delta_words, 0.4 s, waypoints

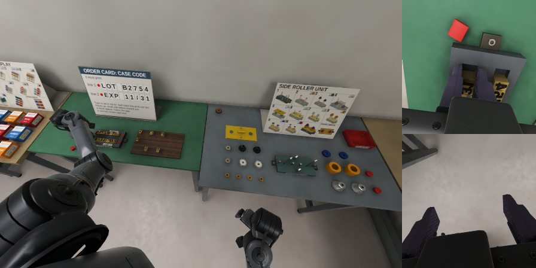R 202 744 6, 0 100 0, 74 0 -67, 94. L -645 765 438, 1 100 5, 12 -5 99, 21. Base. Head 42 59. Camera 1666, 0 85 52, 100 0 0

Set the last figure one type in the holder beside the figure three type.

R right 0 L right 1 down 6 away 2 tipnear 3 close 21 B500500500 E499500
